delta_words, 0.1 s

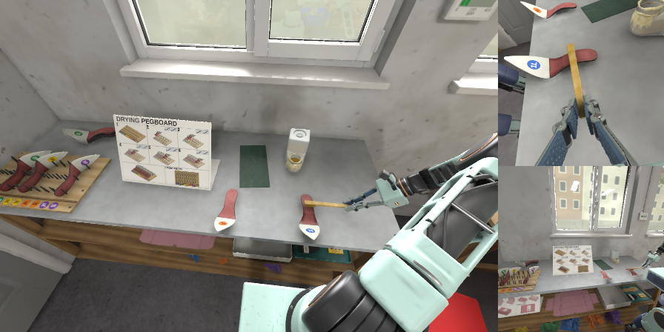R 399 710 415, -68 73 7, 9 0 100, 13. Base. Head 6 49. Camera 763, 0 75 66, 100 0 0

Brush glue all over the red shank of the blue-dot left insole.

R left 2 down 4 away 19 tipnear 6 tipleft 1 close 4 B500500500 E499500
